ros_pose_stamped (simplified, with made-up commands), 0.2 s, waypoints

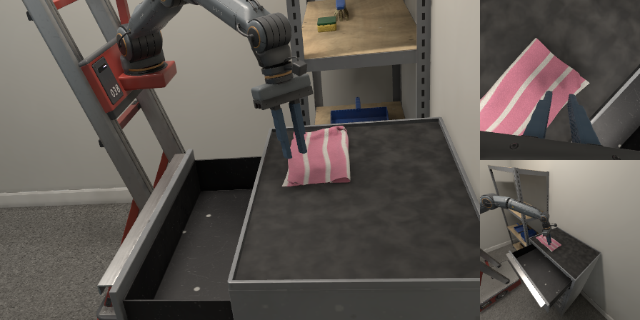R 582 -626 1020, 12 -14 -98, -83 -56 -2, 29. Camera 712 -1792 1570, -20 88 -43, 98 15 -14
pose: {position: {x: 0.5816, y: -0.6256, z: 1.0205}, orientation: {x: 0.879, y: -0.468, z: 0.086, w: 0.033}}
gripper: {position: 0.0286}

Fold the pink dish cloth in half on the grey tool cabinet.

pose: {position: {x: 0.5713, y: -0.6698, z: 1.0155}, orientation: {x: 0.907, y: -0.406, z: 0.106, w: 0.040}}
gripper: {position: 0.0256}
